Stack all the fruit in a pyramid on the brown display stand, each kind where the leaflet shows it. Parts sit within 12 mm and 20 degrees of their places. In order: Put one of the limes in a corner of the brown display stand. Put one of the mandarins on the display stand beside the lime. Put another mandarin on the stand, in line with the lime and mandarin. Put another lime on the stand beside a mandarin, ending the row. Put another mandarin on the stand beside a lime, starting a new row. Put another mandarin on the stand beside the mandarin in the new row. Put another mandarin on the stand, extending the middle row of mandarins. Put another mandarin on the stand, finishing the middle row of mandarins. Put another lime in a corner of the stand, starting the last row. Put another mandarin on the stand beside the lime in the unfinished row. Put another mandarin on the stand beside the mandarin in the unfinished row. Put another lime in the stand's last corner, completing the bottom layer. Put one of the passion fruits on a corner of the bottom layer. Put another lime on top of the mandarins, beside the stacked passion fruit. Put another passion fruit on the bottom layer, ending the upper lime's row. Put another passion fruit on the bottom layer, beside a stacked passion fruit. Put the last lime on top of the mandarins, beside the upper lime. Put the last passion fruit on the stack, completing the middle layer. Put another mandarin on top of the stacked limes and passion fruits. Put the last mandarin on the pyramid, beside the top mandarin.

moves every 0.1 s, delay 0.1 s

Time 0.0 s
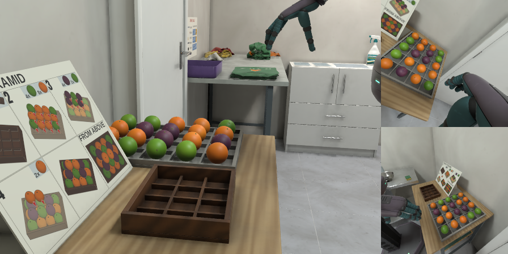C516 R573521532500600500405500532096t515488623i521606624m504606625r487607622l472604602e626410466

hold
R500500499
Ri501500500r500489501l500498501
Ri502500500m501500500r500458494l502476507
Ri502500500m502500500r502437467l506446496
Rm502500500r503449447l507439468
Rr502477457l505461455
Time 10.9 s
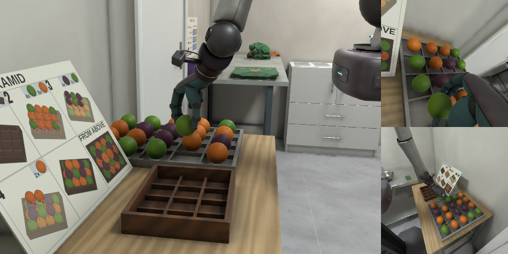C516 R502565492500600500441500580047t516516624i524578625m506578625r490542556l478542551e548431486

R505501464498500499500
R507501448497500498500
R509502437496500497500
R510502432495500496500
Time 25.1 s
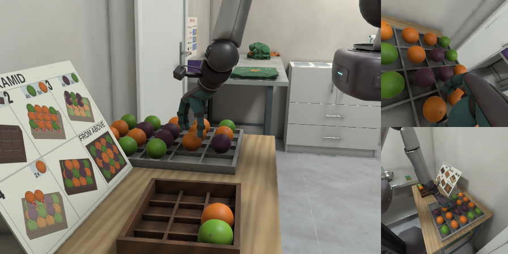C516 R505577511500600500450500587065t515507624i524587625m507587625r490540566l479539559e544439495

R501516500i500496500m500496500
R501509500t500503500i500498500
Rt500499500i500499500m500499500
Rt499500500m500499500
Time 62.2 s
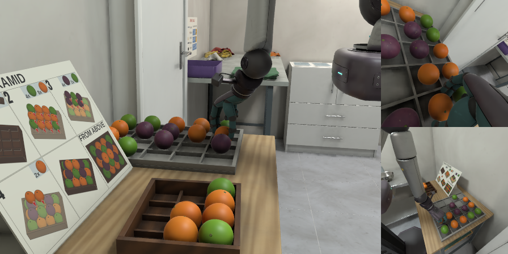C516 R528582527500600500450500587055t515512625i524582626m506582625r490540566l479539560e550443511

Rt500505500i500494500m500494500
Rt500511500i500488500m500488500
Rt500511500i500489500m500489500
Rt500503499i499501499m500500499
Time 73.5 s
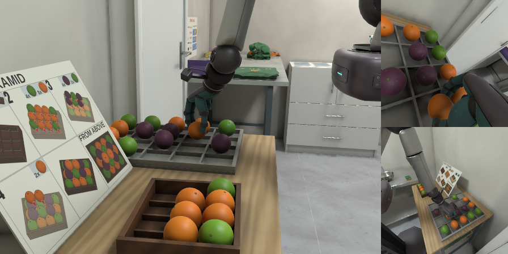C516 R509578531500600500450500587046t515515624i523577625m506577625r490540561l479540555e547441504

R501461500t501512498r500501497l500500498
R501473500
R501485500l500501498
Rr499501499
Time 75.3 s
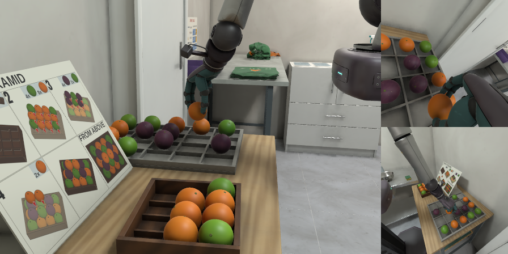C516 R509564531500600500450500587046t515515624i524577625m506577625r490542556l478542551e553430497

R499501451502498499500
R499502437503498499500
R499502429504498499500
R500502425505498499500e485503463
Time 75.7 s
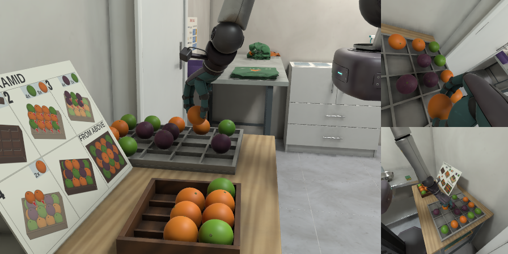C516 R508565516500600502449498586046t515516624i524577625m506577625r490542556l478542551e551429491

R500502425505497499500e485506462
R500503425505497499500
R499503425505496499500
R499502425505497499500
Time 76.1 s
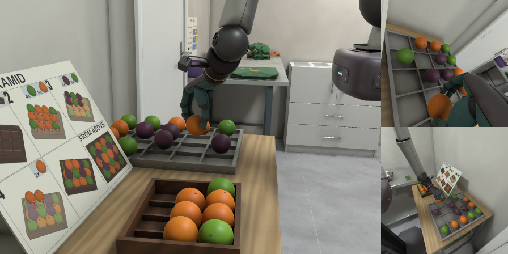C516 R507566492501600508447494584046t515516624i524577625m506577625r490542556l478542551e546431479

R499502424505497498500
R499502425505497498500
R499503425505497499500
R499503425505497499500
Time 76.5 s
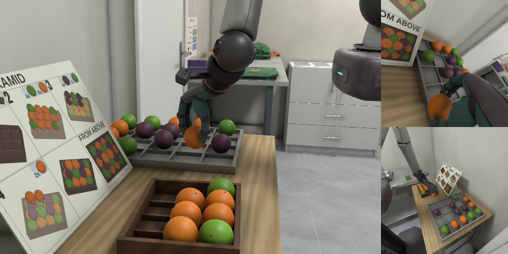C516 R506567469502599514444490582046t515515624i524577625m506577625r490542556l478542551e542434465

R500504425505497499500
R500506426504497499500
R500511433504497499500
R500518442
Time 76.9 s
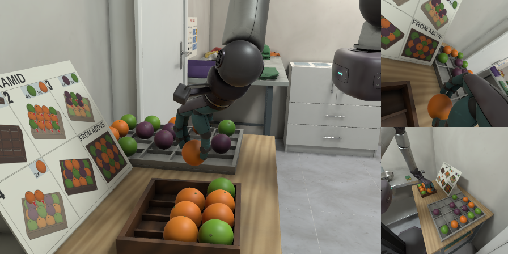C516 R506568445503598520441486579046t515515624i524577625m506577625r490542556l478542551e538441452

R500525459
R501529476
R501527490
R501522497t500509499i499496500m500495499r500501500
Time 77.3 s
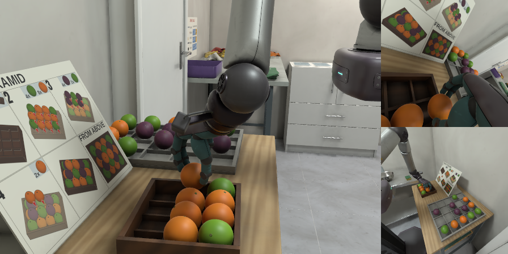C516 R505576432503598522440485578046t515515624i524577625m506577625r490542556l478542551e535451441

R501514500t500503500i500499500m500498500r500501500
Rt500499500i500501500m500501500r500499500
Rt500497500i500503500m500503500r500499500
Rt500495500i500505500m500505500
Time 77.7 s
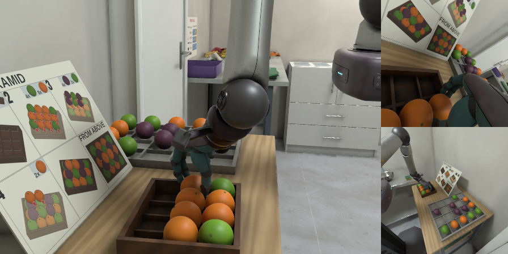C516 R505581431503598522440485578049t515514624i524578625m506578626r490542556l478542551e533456439

Ri500505500m500506500r500499504l500499503
Rm500504500
Rt500499500r500499507l501498506
Rr500499505l501499503
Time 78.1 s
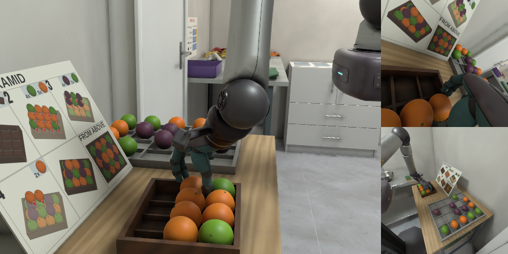C516 R505581431503598521440485578059t515510624i524583625m506584626r490541560l478541553e533456439

R501493501r500499504
R501481501r500500502l500500502
R496470509t500497500i500504500m500503500r500500502
R486464524499502501500
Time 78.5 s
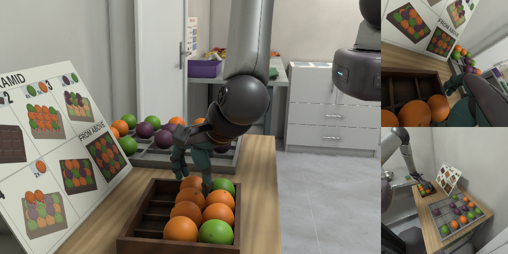C516 R505578431503598521440485578059t515509624i524584625m506584626r490540565l479539557e534454439

R476469540498504501500l500500502
R468478552496505501500
R465487558495506501500
R464493561494506501500
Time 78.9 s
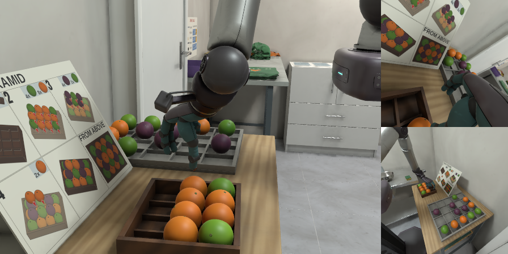C516 R498569443503598519443486581065t515507624i524587625m507587626r490540566l478539559e536446449

R463496562494507502500
R463498562494508502500
R462498562494508502500
R462498562494508502500
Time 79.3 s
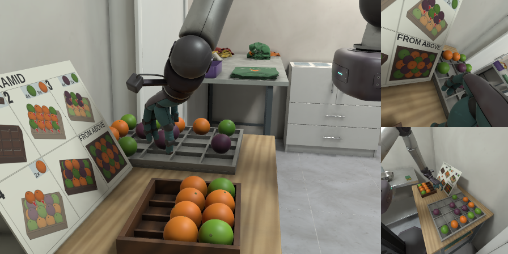C516 R486568462503599512449491586065t515507624i524587625m507587626r490540566l478539559e535443462

R462498562494508502500
R463499562494507502500
R463500561494507502500
R464501559495506502500
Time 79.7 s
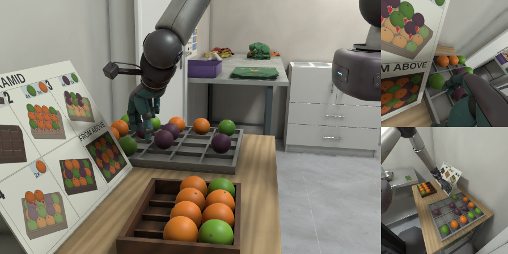C516 R473568481502600505457496590065t515507624i524587625m507587626r490540566l478539559e534445475

R469504552496505502500
R477508540497504502500
R485509527
hold
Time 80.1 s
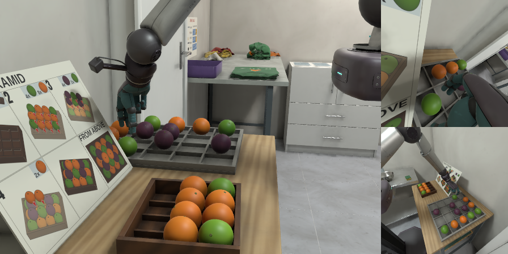C516 R464570497501600501462500593065t515507624i524587625m507587626r490540566l478539559e533450485

hold
hold
hold
hold
R501509500
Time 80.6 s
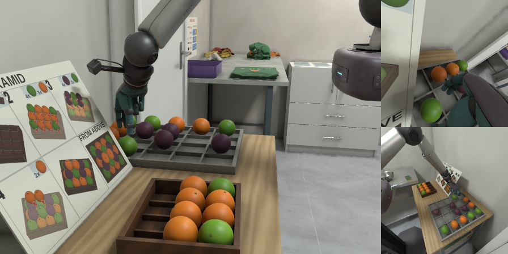C516 R462571499500600500463500593065t515507624i524587625m507587626r490540566l478539559e532452487

R501519501
R501526501
R500526501t500505500i500495500m500495500
R501521500
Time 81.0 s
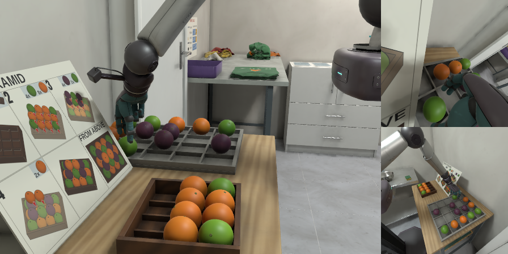C516 R462576499500600500463500593065t515507624i524587625m507587626r490540566l478539559e530456487

R501515500t500501500i499500500m500499500
R501508500t500505500i500498500m500498499
Rt500499500i500499500m500499500
Rt500504500i500497500m500497500
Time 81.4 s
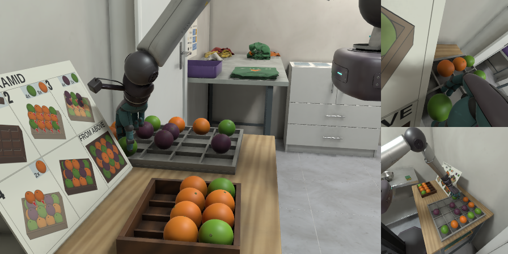C516 R462581499500600500463500593056t515512624i524584625m506583625r490540566l478539559e528460486

Rt500504500i500496500m500496500
Rt500512500i500488500m500488500
Rt500503500i500495500m500495500
Rt500504499i500500499m500499499
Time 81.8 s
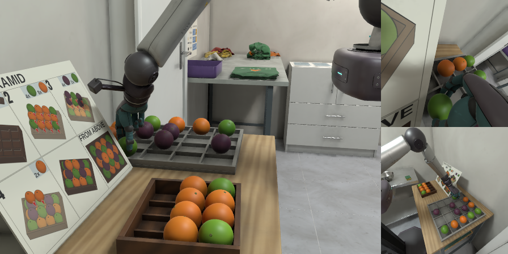C516 R462582499500600500463500593048t515514625i524578626m507578626r490540566l478539559e528460486

Rt501510498i499501499m500499498r500500497l501500498
Rt501513498i499499499m500497498
R501498500t500510499i499496500r500500497l501501497
R501492500t500510499i500493500m500492499r500500497
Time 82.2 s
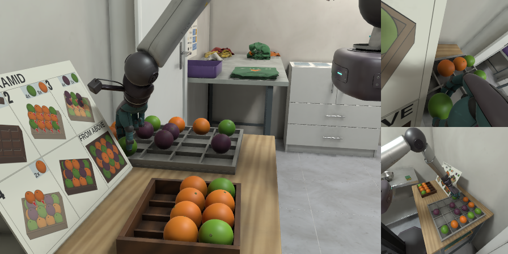C516 R462582499500600500463500593048t516517624i523580625m507580625r490540563l479539558e528460486

R501483501r500500497l500500498
R501470501r500500497l500500498
R501461501t500511499r500500497l500500498e513474501
R501457500e514472501
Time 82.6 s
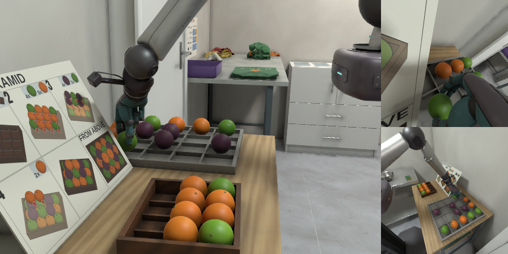C516 R462576499500600500463500593046t515516624i524578625m507578625r490540560l479540555e529457487

R502461500r500501498l500501498e514475501
R501472501e509484501
hold
Rr499501499l500501498
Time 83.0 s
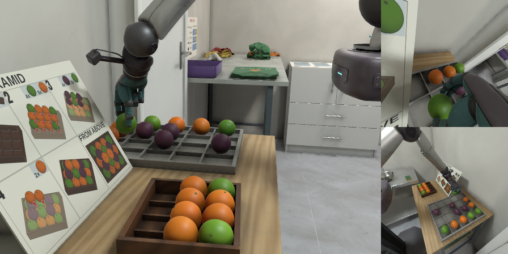C516 R462565499500600500463500593046t515516624i524578625m507578625r491541558l479541553e534449487

R501498500
hold
Rr500501499
R503492498499501500500
R505480494
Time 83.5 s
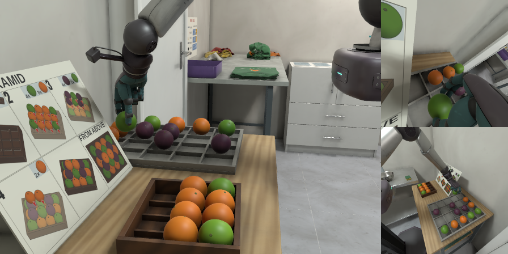C516 R462564499500600500463500593046t515516624i524578625m507578625r490542557l478542551e534448487

R511472482498502501500
R521472464497503501500
R529482448495504501500
R533493437495505501500
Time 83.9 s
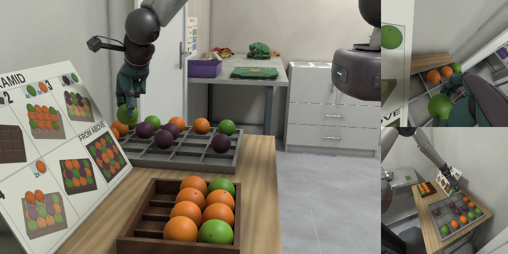C516 R464558494499600498465501594046t515516624i524578625m507578625r490542556l478542551e538443486

R533502433494506501500
R530508430494506502500
R526509429494506502500t501512499r500501499
R522510428494507502500
